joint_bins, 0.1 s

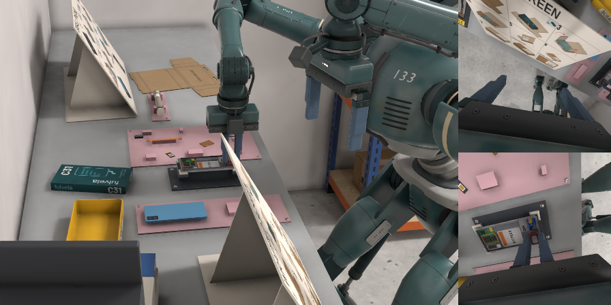R joints 115 40 -115 114 -76 76 -6, 405 -153 842, 0 -1 -100, -96 27 0, 16. L joints 149 39 -125 80 -50 105 -148, 442 273 1113, 0 0 -100, 0 -100 0, 110. Torso joints 249. Base. Camera 1015 1062 1570, -39 -79 -47, -90 43 2

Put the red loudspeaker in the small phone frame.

127 128 128 128 127 127 128 29 128 128 128 128 128 128 128 255 128 128 128 128
